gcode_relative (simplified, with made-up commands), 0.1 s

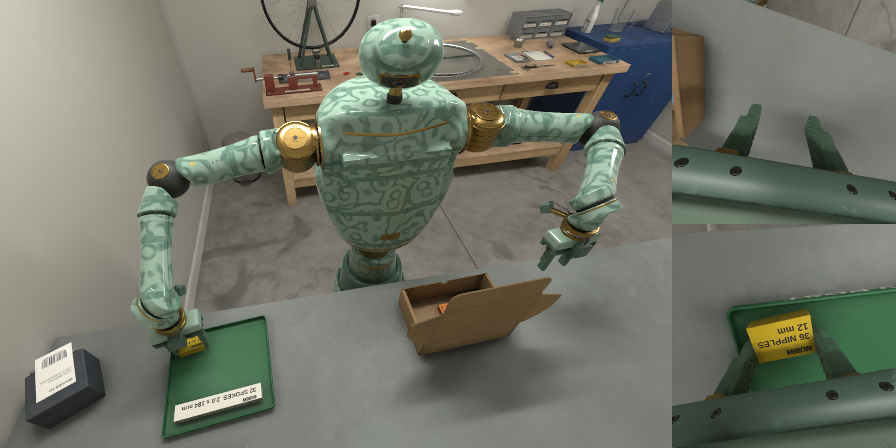R 345 -582 25, 0 -1 -100, -20 98 -1, 61. L 341 386 142, 1 4 -100, -6 100 4, 51. Base. Camera 751 -244 824, -69 9 -72, 16 99 -3

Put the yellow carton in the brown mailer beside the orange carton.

T1 G91 G1 X0.3 Y8.2 Z25.0 A0.0 B0.0 C1.0 S55.1
